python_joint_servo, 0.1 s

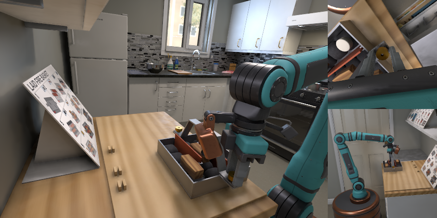R joints -17 -18 118 0 79 28, 456 119 80, 0 0 -100, 20 98 0, 33. Camera 716 420 355, -22 -92 -32, -98 20 7
arm.servo_j([-0.294, -0.308, 2.063, 0.000, 1.382, 0.497])
arm.gripper.move(0.033)

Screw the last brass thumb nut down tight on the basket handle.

arm.servo_j([-0.292, -0.307, 2.062, 0.002, 1.384, -0.200])
arm.gripper.move(0.037)
